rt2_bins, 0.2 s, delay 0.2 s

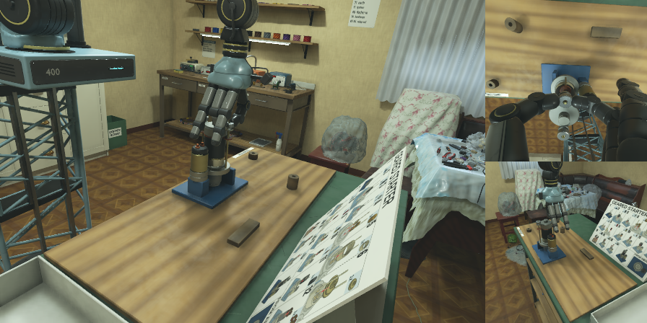R 591 112 210, 0 0 -100, -11 -99 0, 17, tips 0 -23 157, 30 99 175, 0 18 159, -30 103 174. Base. Camera 913 -564 426, -35 86 -38, 91 41 10

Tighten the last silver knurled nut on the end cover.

0 128 128 129 127 129 63 251 128 128 128 128 125 130 128 128 128 128 128 128 128 128 128
